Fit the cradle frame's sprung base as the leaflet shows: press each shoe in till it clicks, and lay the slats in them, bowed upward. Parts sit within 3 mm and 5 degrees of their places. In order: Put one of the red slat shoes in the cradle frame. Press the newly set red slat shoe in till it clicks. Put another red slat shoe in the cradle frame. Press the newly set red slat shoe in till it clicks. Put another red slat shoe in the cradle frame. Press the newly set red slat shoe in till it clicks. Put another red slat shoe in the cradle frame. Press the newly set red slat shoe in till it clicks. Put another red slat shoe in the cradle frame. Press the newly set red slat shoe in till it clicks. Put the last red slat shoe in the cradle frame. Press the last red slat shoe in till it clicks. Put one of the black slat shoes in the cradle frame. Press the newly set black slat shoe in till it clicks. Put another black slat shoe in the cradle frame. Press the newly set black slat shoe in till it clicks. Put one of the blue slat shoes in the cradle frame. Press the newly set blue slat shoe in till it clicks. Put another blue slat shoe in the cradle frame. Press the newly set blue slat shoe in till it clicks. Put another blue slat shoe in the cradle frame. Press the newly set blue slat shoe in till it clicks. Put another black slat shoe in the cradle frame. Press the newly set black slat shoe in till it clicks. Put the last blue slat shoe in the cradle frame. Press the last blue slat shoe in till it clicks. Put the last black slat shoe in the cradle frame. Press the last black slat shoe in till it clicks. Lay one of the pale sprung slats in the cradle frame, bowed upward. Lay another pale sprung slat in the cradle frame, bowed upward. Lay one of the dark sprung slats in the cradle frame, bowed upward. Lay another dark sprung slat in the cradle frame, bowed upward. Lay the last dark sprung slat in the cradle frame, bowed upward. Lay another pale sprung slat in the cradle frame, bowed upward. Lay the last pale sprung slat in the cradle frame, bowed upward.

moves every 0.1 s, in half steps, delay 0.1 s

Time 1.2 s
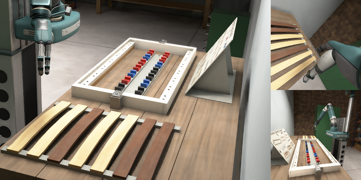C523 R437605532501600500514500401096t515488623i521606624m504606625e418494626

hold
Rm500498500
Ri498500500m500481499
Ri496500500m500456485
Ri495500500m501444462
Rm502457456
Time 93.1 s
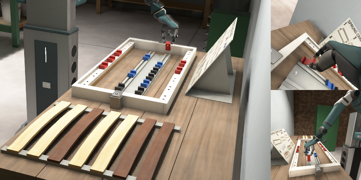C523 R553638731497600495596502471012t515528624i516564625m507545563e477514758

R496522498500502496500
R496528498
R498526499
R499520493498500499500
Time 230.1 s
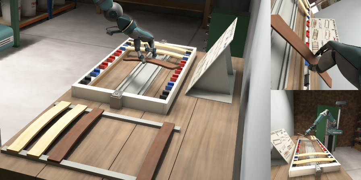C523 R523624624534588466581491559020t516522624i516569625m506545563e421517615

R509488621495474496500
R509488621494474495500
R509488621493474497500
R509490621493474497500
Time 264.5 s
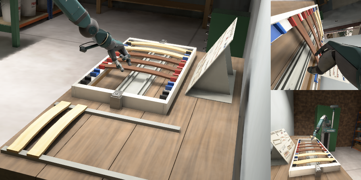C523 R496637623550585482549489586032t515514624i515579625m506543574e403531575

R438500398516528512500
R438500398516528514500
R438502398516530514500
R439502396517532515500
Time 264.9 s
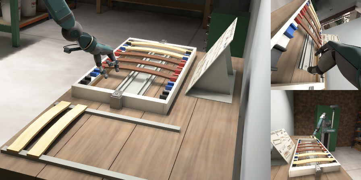C523 R482638602539591484566484573032t515514624i515579625m506543574e399520567

R439502396517532515500
R440502398516532514500
R440502398516534514500
R441504399516534514500
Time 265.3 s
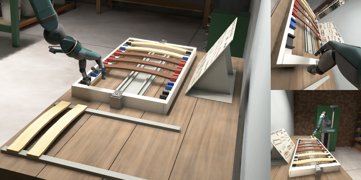C523 R469638582527595488582483554032t515514624i515579625m506543574e395513558

R444508403514534513500
R447512406515534511500
R446514408515536511500
R447514411513536510500
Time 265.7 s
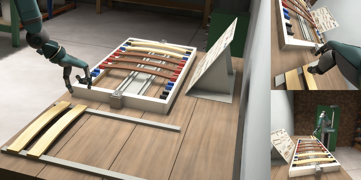C523 R457640564517598493594486531032t515514624i515579625m506543574e392509550

R449514412513536510500
R452514415513536510500
R453514418513536510500
R454514420511534510500
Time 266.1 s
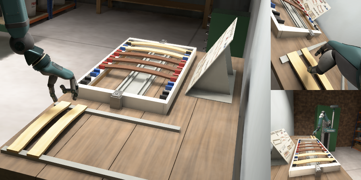C523 R446643548509600500600491505032t515514624i515579625m506543574e391507542

R455512423511534510500
R457512427512536508500
R460510430510534507500
R468508445508526506500
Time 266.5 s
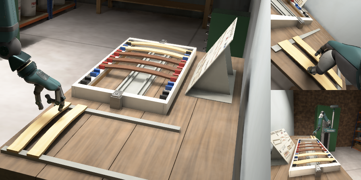C523 R437645534504600507598497480032t515514624i515579625m506543574e390507534

R477506460505518504500
R488504479
R496502489500504500500
hold
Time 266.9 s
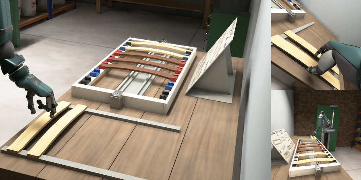C523 R434646529503600509596500471032t515514624i515579625m506543574e390507531

hold
hold
R500512500
R500524500
R500530500499500502500
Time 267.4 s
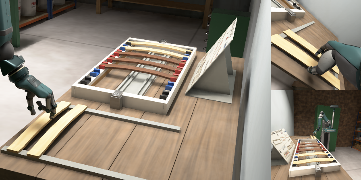C523 R434649529503600509596500471032t515514624i515579625m506543574e393509531

R501528498t500505500i500495500
R500520500
R500510500500500500500t500505500i500495500
Rt500504500i500495500
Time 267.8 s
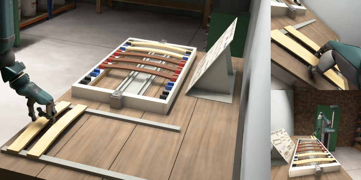C523 R434653529502600509596500471026t515518624i515575625m506543574e397513530

Rt500504500i500495500
R500500500i500495500
Rt500504500i500499500
Rt500503499i500496499
Rt501509499i501490498m500500497
R500498500t501514497i502484496
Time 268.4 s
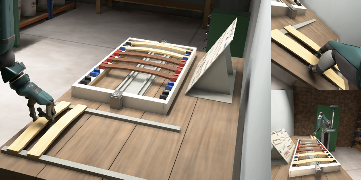C523 R434653529502600509596500471021t515521624i515571625m507543574e397513530

R500482500t501515497m500500497
R500462500t501516496i502484496m500500497
R501438503m500500497
R505424509500496500500m500500497
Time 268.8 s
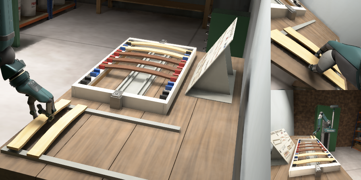C523 R434648529502600509596500471020t515522624i515570625m507544570e390507531

R518430528495486497500m500500497
R529450547491474496500
R539466563489468495500m500500497
R543474569490466493500
